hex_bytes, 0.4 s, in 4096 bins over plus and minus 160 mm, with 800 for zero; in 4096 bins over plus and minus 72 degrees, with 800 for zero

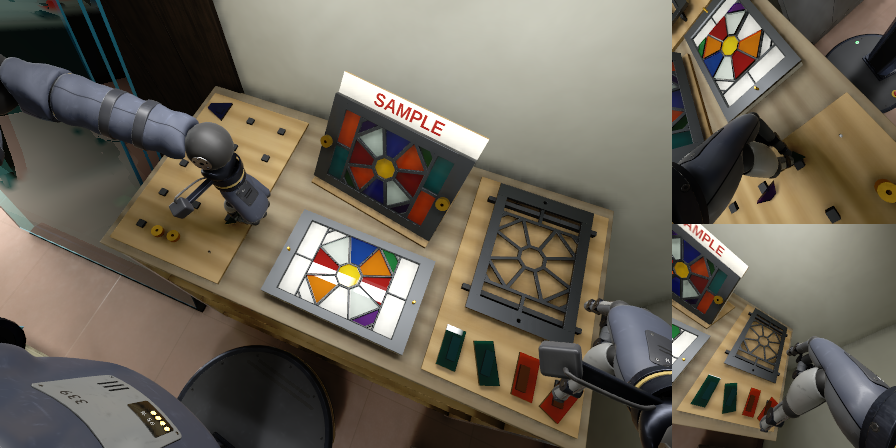R 277 458 47, 0 100 0, 54 0 84, 72, tips 15 -12 123, 15 106 124, 6 44 74, -10 40 66, -21 39 60. L -224 675 332, -46 86 20, -78 -50 38, 0, tips 14 -39 125, 17 -51 126, 6 -44 64, -10 -41 57, -22 -41 51. Base. Camera 708, -2 91 42, 100 3 0

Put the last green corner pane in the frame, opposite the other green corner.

80080080080080080040E800800800800800800800800800800800800800800800803856734800800800FFD8008008008008008008007F37F98027F37F0800800800800800800
